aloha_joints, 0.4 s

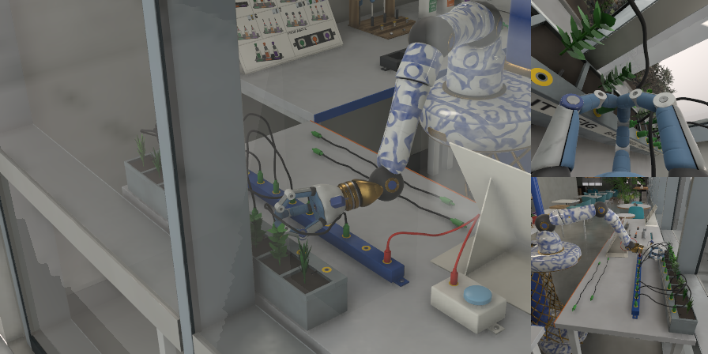R joints -24 72 -3 76 49 -58 39, 788 128 118, 95 -30 -12, -20 -85 49, 0, tips 0 -10 135, 7 0 132, -1 7 133. Torso joints 576. Base. Camera 1644 1354 1013, -50 -73 -47, -81 59 -5
[-0.419, 1.261, -0.046, 1.331, 0.851, -1.020, 0.678, 0.00, 0.000, -0.010, 0.135, 0.007, 0.000, 0.132, -0.001, 0.007, 0.133, 0.576, 0.000, 0.000, 0.000]

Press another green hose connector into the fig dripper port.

[-0.416, 1.277, -0.046, 1.322, 0.855, -1.010, 0.672, 0.00, 0.000, 0.003, 0.124, -0.008, -0.004, 0.122, 0.011, -0.006, 0.121, 0.575, 0.000, 0.000, 0.000]
